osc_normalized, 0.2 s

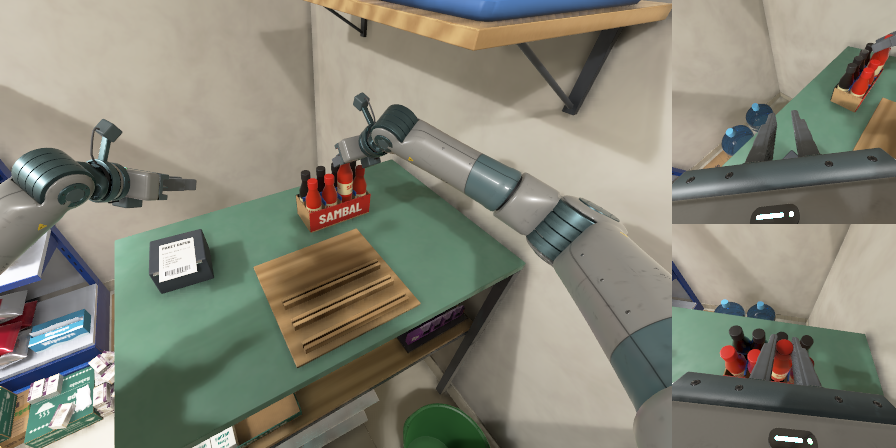R 859 -81 1037, 70 31 -65, 40 -92 -1, 25. L 738 288 1066, 77 -29 -57, -34 -94 1, 27. Base. Head -5 42. Camera 140 -6 1462, 74 -6 -67, -8 -100 0

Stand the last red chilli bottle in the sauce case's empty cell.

[-0.005, -0.006, -0.129, 0.000, 0.000, 0.000, 1.00, 0.000, 0.000, 0.000, 0.000, 0.000, 0.000, 0.58, 0.000, 0.000, 0.000, 0.000, 0.000]
